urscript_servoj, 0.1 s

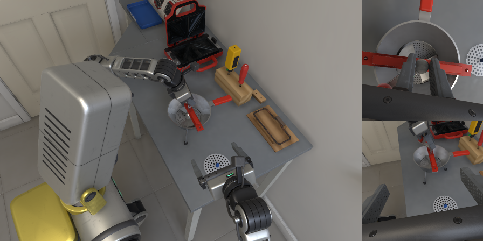R joints 52 42 -17 128 -82 78 -14, 374 -77 1149, 24 87 -43, 97 -19 16, 110. L joints 75 53 -61 113 -110 88 40, 496 210 1003, 44 -11 -89, -25 -97 0, 21. Torso joints 383. Base. Camera 108 -298 1815, 31 46 -83, 84 -54 2
servoj([0.9091, 0.7255, -0.2891, 2.2256, -1.4310, 1.3577, -0.2467]) # right
rq_move(0) # right
servoj([1.3103, 0.9329, -1.0685, 1.9643, -1.9137, 1.5373, 0.6937]) # left
rq_move(206) # left
set_torso([0.383])
set_base([0.000, 0.000, 0.0000])

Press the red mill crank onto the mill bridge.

servoj([1.3083, 0.9343, -1.0691, 1.9670, -1.9143, 1.5364, 0.6935]) # left
rq_move(255) # left
